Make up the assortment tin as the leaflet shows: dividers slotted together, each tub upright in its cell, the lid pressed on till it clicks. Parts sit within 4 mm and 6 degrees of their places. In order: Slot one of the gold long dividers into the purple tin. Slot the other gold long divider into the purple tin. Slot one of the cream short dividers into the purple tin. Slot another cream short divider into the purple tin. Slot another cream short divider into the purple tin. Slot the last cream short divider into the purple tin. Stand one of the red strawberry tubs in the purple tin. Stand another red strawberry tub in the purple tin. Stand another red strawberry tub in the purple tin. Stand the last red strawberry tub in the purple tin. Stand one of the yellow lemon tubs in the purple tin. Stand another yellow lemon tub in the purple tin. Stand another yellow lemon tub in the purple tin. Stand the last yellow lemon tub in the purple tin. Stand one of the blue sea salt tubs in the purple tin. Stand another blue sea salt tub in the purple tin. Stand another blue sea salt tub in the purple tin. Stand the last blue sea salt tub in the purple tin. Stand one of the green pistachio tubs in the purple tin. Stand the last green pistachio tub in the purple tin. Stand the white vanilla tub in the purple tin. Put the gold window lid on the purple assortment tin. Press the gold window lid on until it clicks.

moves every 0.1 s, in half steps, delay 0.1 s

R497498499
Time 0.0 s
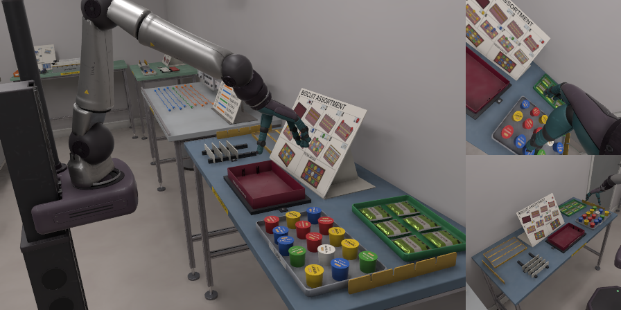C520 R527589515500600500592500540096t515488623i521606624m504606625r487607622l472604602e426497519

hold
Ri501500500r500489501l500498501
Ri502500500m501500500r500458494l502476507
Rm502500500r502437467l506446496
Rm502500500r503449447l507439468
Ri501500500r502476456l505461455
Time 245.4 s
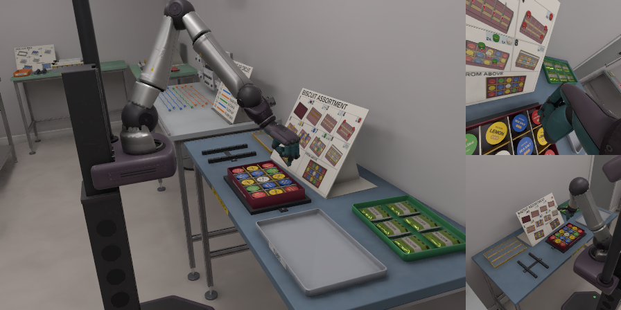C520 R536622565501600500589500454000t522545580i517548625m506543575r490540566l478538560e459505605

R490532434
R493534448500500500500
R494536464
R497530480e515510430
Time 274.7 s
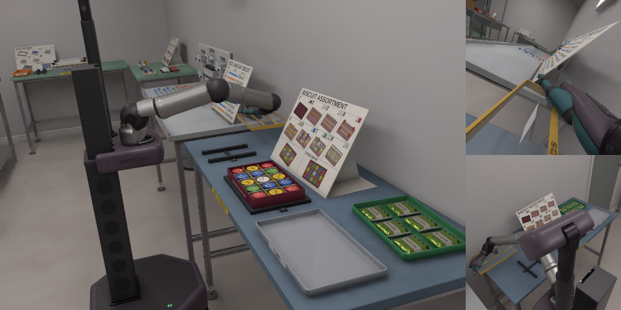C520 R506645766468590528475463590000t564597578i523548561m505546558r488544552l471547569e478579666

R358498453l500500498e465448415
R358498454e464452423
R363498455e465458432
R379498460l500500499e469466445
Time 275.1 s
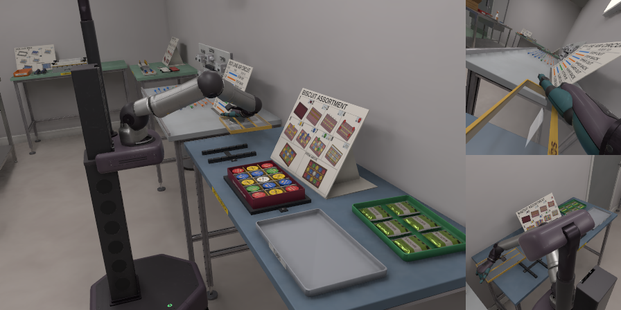C520 R484645759469591529475463590000t564597578i523548561m505546558r488543552l471546566e473570652

R407498468l500500499e476476460
R439500480e484484478
R467498490l500500499
Rl500500499
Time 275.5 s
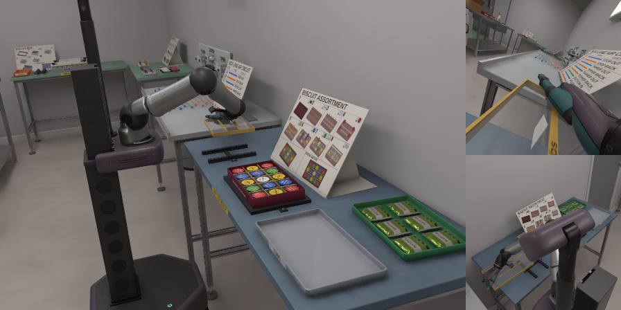C520 R467645754469590529475463589000t564597578i523548561m505546558r488543552l471546565e468566643

R495498497
Rl500500499
Rl500500499
B500499500
Rl500500499 B500496500
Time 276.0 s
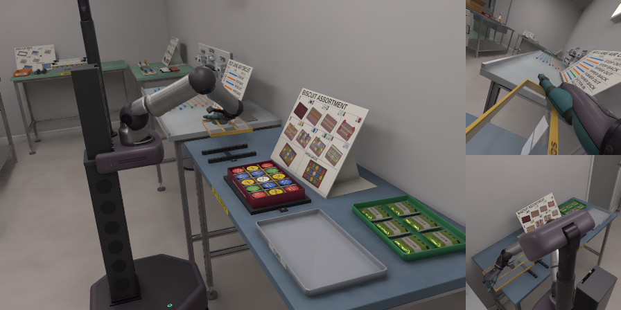C520 R466645753468590529475463589000t564597578i523548561m505546558r488543552l471546563e468565643

Rl500500499 B500489500
B500480500
Rl500500499 B500471500
Rl500500499 B500463500
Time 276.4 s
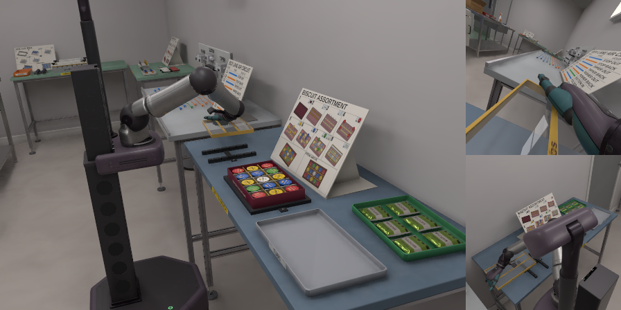C520 R469645747468590528475463590000t564597578i523548561m505546558r488543552l471546562e470565636

B500456501
Rl500500499 B500449501
Rl500500499 B500443501
B500438500
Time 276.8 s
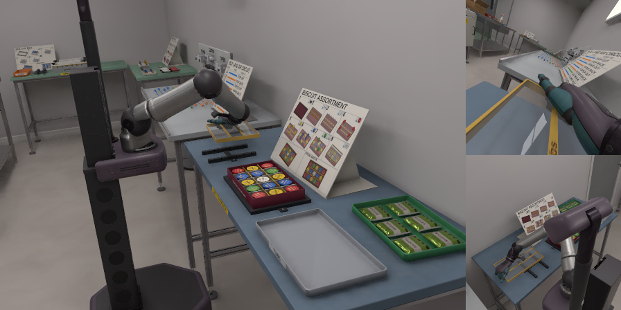C520 R475645727468590528475463589000t564597578i523548561m505546558r488543552l471547561e476565617

Rl500500499 B500434500
Rl500500499 B500431501
B500429501
Rm500501497l500500499 B500427501
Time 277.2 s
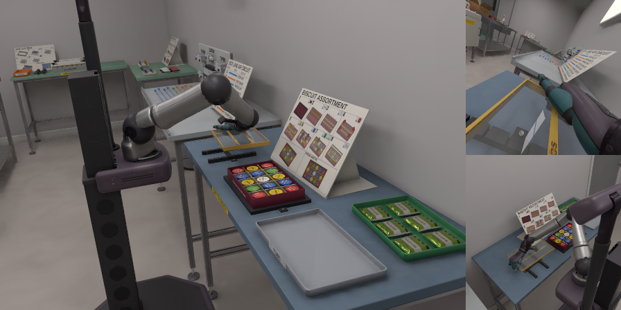C520 R483645700468590528475463589000t564597578i523548561m505546558r488543552l471547560e485565590

Rl500500499 B500426500
B500427501
Rl500500499 B500429501
Rl500500499 B500431501
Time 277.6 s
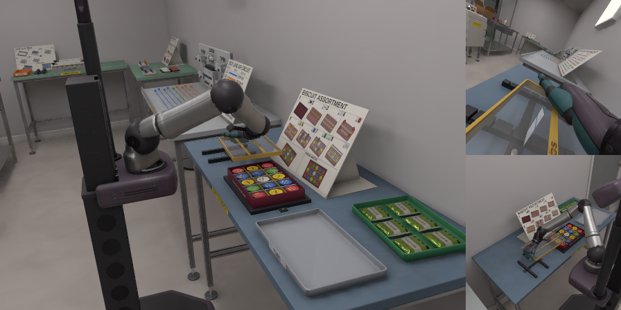C520 R493645671468590528474463589000t564597578i523548561m505546557r488543552l470547559e495565561

B500435500
Rl500500499 B500440500
Rl500500499 B500445500
B500451501
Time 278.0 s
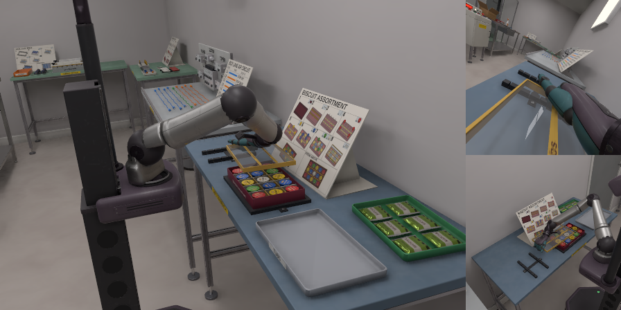C520 R500645649468590528474463589000t564597578i523548561m505546557r488543552l470547558e501565542

Rl500500499 B500458501
Rl500500499 B500465500
B500473500
Rl500500499 B500482500
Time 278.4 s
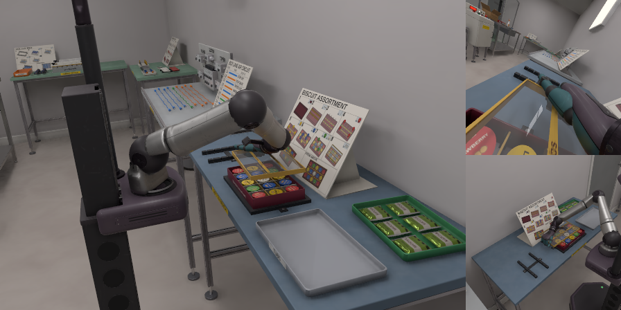C520 R506645632468590528474463589000t564597578i523548561m505546557r488543552l470547557e508565522

B500490500
Rl500500499
Rl500500499
hold
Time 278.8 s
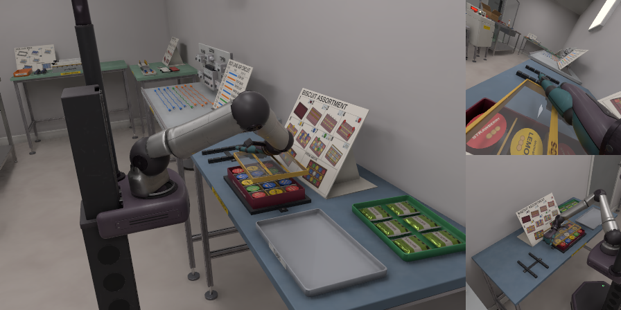C520 R506645630468590528474463589000t564597578i523548561m505546557r488543552l470547556e509565519

Rl500500499
Ri500501497
Rl500500499
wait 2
R478494486500496500500l500500499
R458492476500490500500
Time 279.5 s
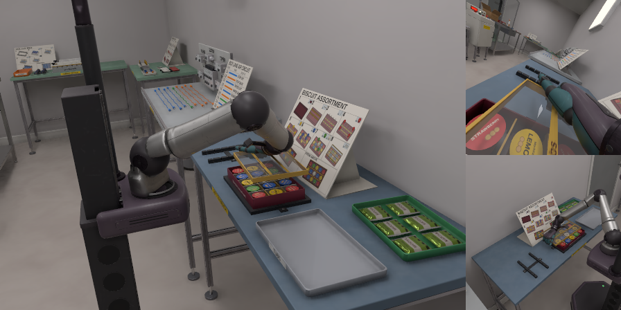C520 R506645630468590528474463589000t564597578i523548561m505546557r488543552l470547555e509565520

R445494468500488500500
R445502468499488498500l500500499
R461506477
R477508487498494501500
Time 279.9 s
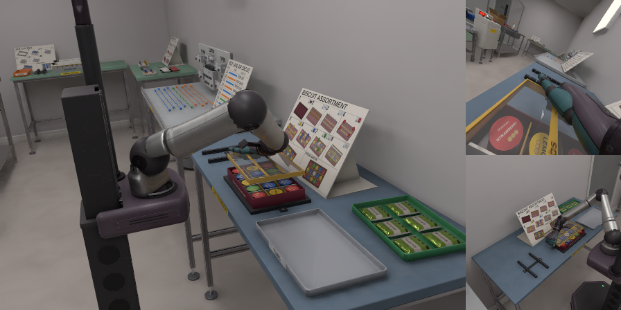C520 R500645626466590527470463588000t564597578i523548561m505546557r488543552l470547555e507564516

Rl500500499
hold
hold
Rl500500499
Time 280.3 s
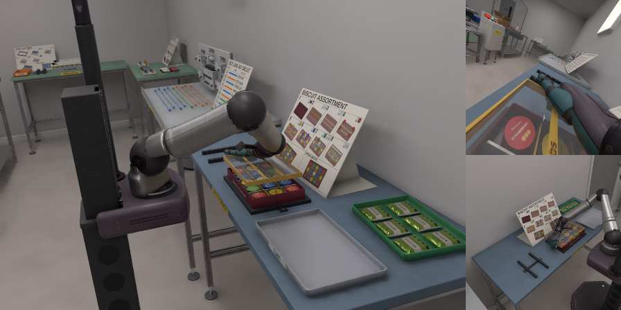C520 R497646624466590525468463587000t564597578i523548561m505546557r488543552l470546554e507564516

R499500498499500498500
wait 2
Rl500500499
R497504499500500500500
R496518499500498500500
R495526497
R496530499l500500499
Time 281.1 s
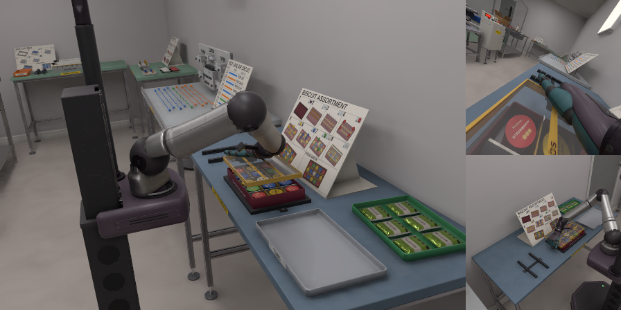C520 R497648624466590526467463587000t564597578i523547561m505546557r488543552l471546553e508566516

R497526499
R497522499500500500500
R497518499
R499514498
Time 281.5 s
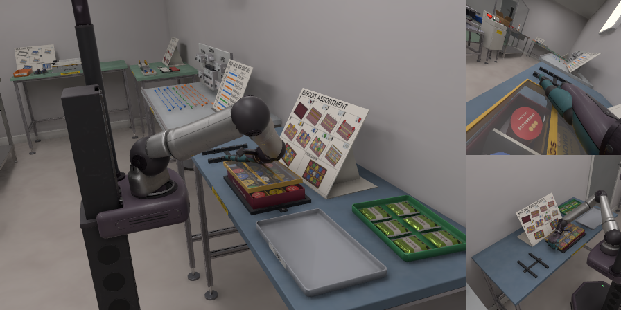C520 R496652624465590526467463587000t564597578i523547561m505546557r488543552l471545553e509569516

R499508498l500500499
hold
hold
R497500499
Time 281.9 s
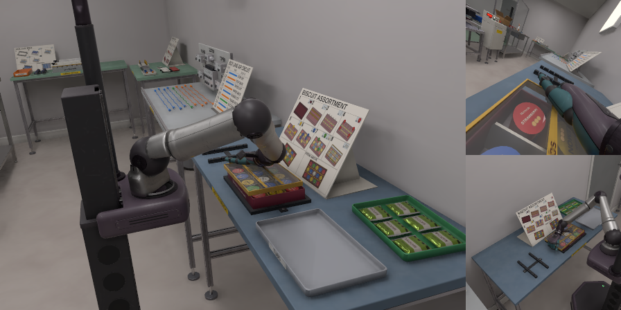C520 R496654624465590525467463587000t564597578i523547560m505546557r488543552l471545553e509570517

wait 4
R498498501
hold
hold
R498502501i500500499m500501500r500501500l500500501
R498504501i500500509m500501514r500500514l500499507
Ri500507524m500507528r500508532l500504518
Rt500499501i500512527m500512532r500511533l500505520
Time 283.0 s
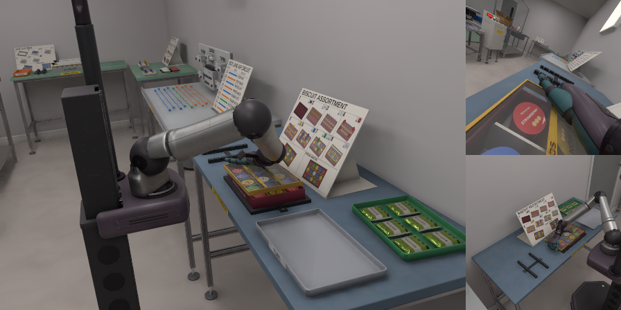C520 R496654624465590525467463587000t564596579i521547570m505546571r487542566l471544560e510570517

R497502499l500507516
Rm500507509r500509509l500504507
R496496501500494500500t500499501i500503503m500506505r500505504l500503504
R496492501500488500500
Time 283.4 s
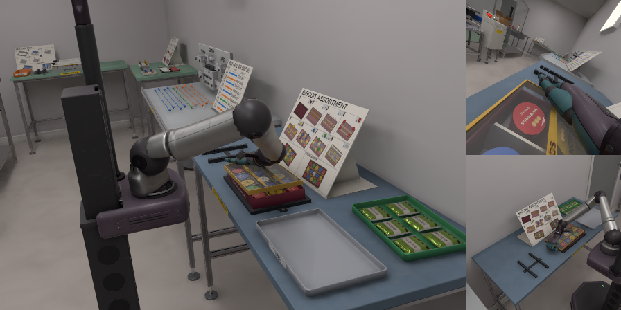C520 R496653624465590525467463587000t564596579i523559589m505558592r488556589l471551576e510570517

R496488506500482500500
R496486506502480499500t501499501
R496480506502484499500
R497478503t500501500
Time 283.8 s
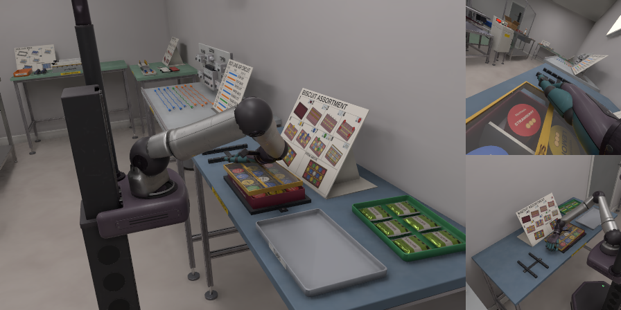C520 R496652625463590522458462583000t565595580i523560591m505562595r488557590l471552578e511570520

R498478501t500501499
R498482501
hold
hold
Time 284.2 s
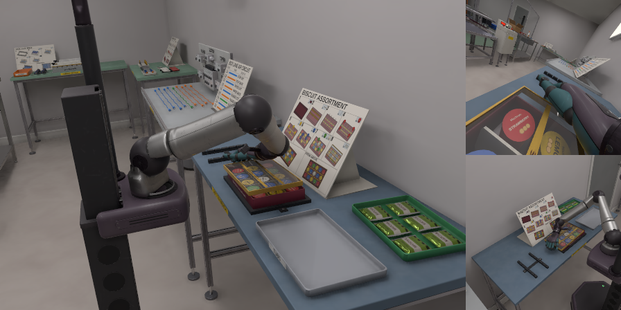C520 R496649625463590522457462582000t564596580i523560591m505562595r488557590l471552578e510568520

R497496499
hold
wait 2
R500498494
R503498489
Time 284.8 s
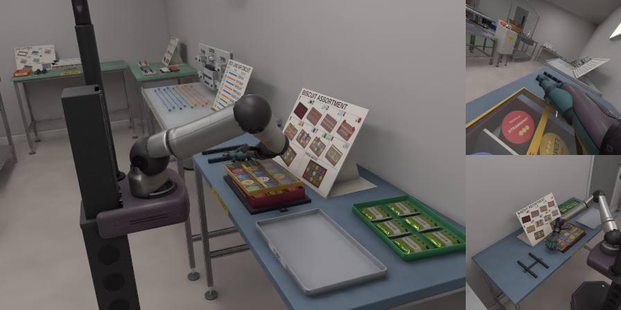C520 R496648625463590522457462582000t565596579i523560591m505562595r488557590l471552578e510568520

R506496479
R508494472
R508494468
R508494468
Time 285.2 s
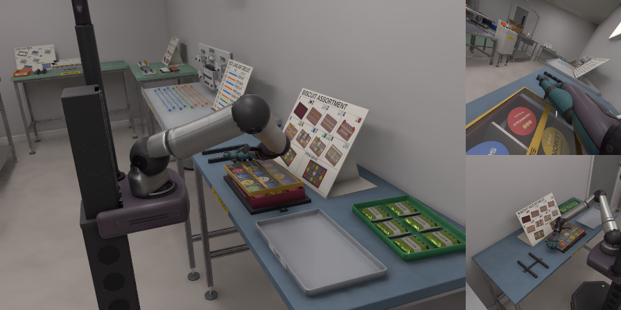C520 R497648622463590522457462582000t565596579i523560591m505562595r488557590l471552578e509567518

R508496472
R507496477
R505498484
R503498489
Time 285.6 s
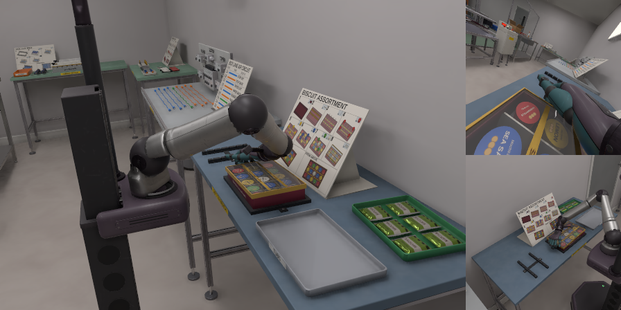C520 R498647618463590522457462582000t565596579i523560591m505562595r488557590l471552578e507566515

hold
hold
Ri500500499
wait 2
R496494501i499499499
R497484503
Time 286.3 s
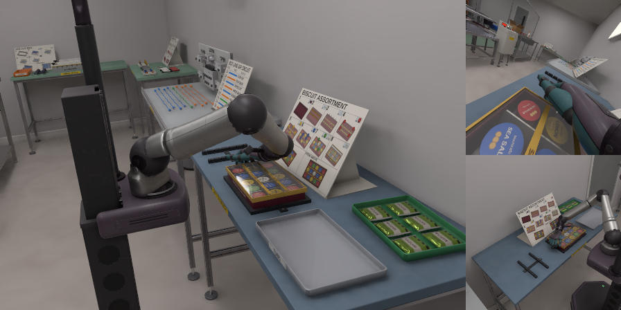C520 R498647617463590522457463582000t565596579i523561591m505562595r488557590l471552578e507566514

R497456503
R502432493
R513434456501504502500
R526454413503510501500
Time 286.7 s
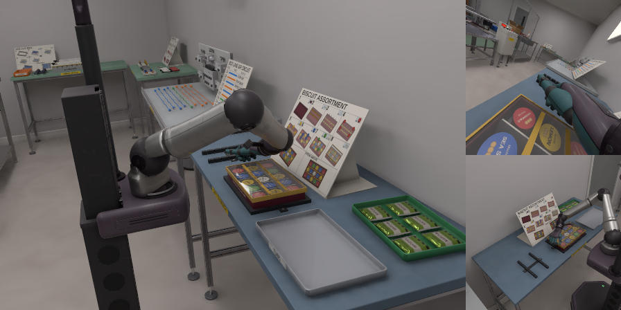C520 R499639616463590522457462582000t565596579i522560590m505562595r488557590l471552578e503561513

R539480377503514503500
R544494361505516503500e432492409
R547504358503518503500e432498415
R545510363503516501500e435500425
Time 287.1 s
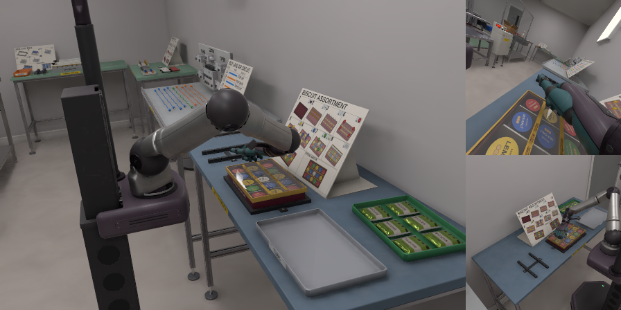C520 R506637596464589527465460585000t565596579i522560590m505562595r488557590l471552578e493559498

R535524391503514501500
R523536423
R512540460
R504536482
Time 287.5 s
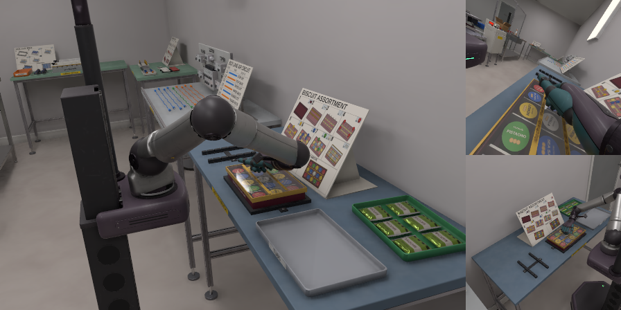C520 R511641582465588531470458586000t565596579i522560590m505562595r488557590l471552578e488562490

R500528494
R499526498
R497528499m500499501r500499502
R497528499
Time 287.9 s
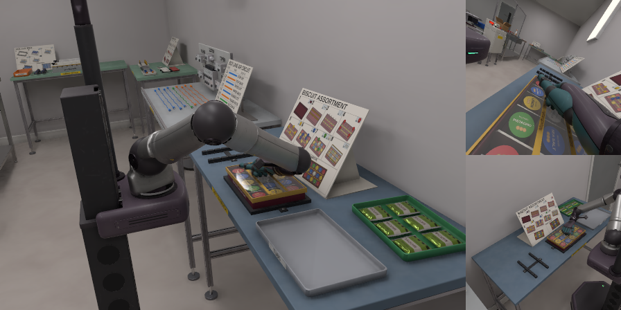C520 R511643581465588532470458585000t565596579i522560590m505563594r488558588l471552578e488564490

Rm500498502r500498503
Rr500497504
Rm500497503
Rm500496503
Rr500496505
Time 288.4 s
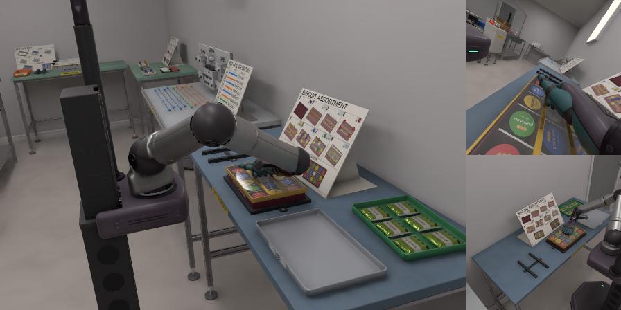C520 R511643581467588533469457585000t565596579i522560590m505563594r488558588l471552578e488564489

Rm500496503
R499520498m500496504r500496505
R499508498r500496505
R499488498
R499462498r500497504
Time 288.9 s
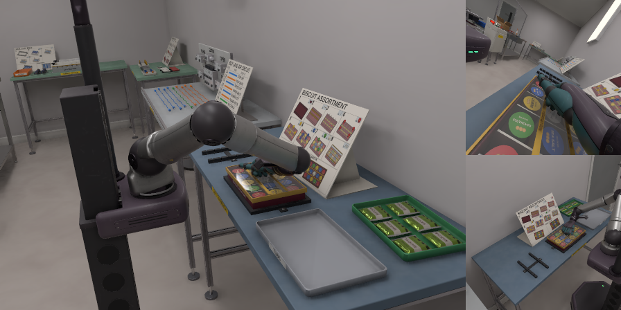C520 R511642581467589532469458585000t565596579i522560590m505561597r488556591l471552578e487563490

R497446499
R496438501m500501498r500500499
R496452501m500502498r500502497
R496472501m500502498
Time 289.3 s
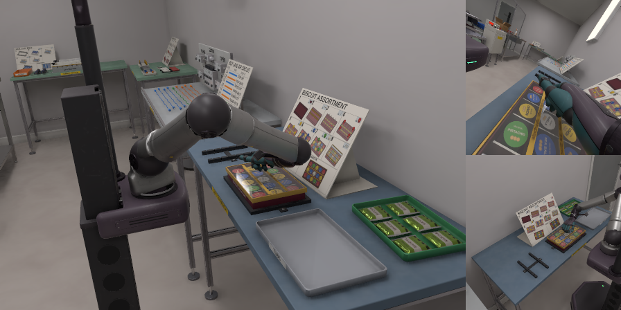C520 R511634581465589530470459586000t565596579i522560590m505560596r488555592l471552578e484558491

Rr500502498
hold
hold
hold
R491488497i501516512m500517513r499516513l498512511
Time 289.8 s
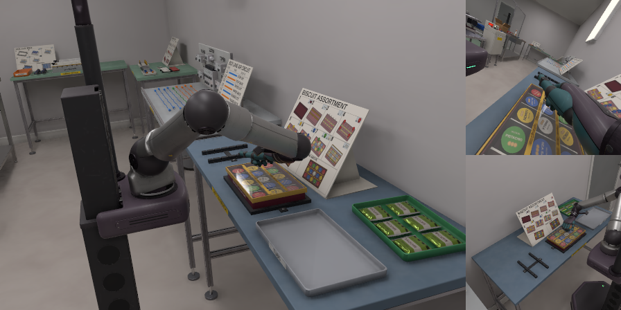C520 R511633581465589530470459586000t565596579i522560590m505561595r488557590l471552578e484557491

R481472494
R464444487m500515509
R451422480i501509505m500511505r500510505l499508504
R441406475
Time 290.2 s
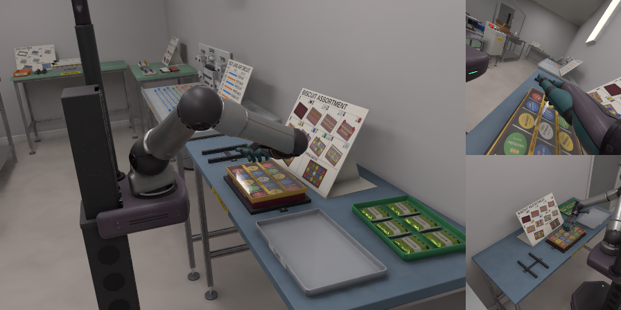C520 R507626579465589530470459586000t565596579i523576603m505579609r487574604l469565589e478552490

R439404474
R446418478
R459440484
R474464492
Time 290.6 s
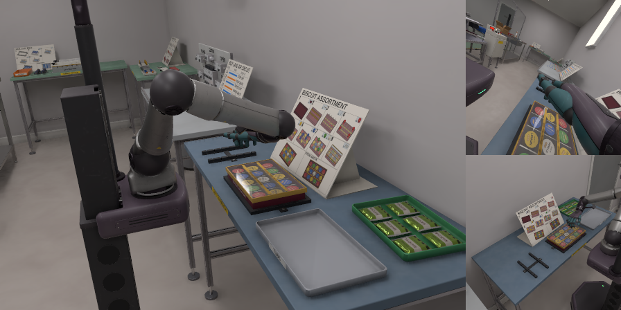C520 R499613576466589530470459586000t565596579i523580605m505584611r487578606l469568591e466544489

hold
R496494499
hold
hold
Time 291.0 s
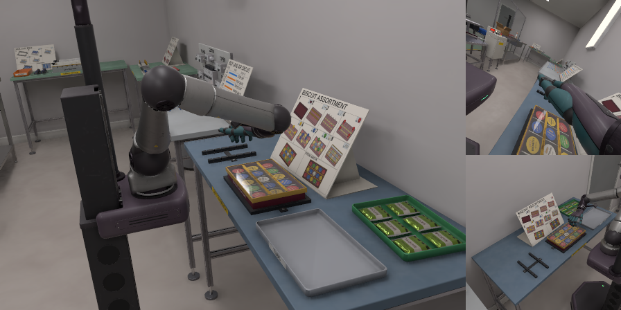C520 R497610575465589530470459586000t565596579i523580605m505584611r487578606l469568591e462542490

hold
hold
hold
hold
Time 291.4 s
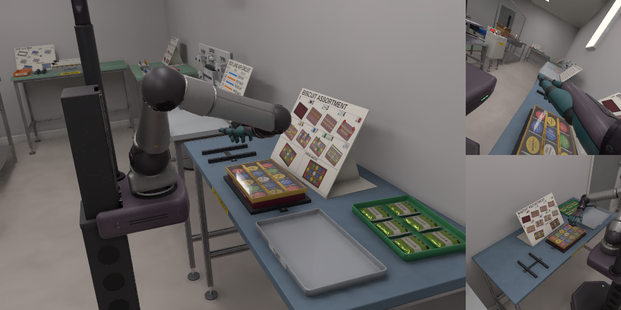C520 R497610575465589530470459586000t565596579i523580605m505584611r487578606l469568591e462542490

hold
hold
hold
hold
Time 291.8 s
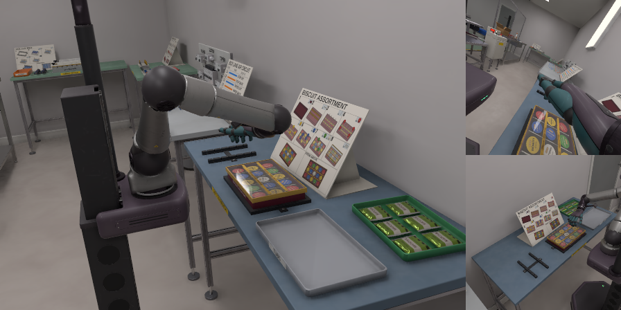C520 R497610575465589530470459586000t565596579i523580605m505584611r487578606l469568591e462542490

done
